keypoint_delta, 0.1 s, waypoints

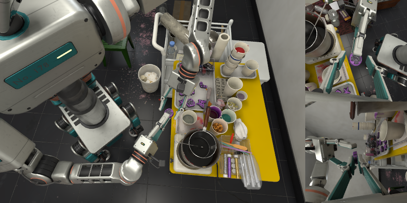R 36 716 254, 56 -4 83, 21 97 -9, 10. L 52 695 279, -31 84 -45, -82 0 57, 62. Camera 871, -3 91 42, 100 3 0

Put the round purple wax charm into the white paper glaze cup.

R500500500489514509512485492 L521525530471458459471458459
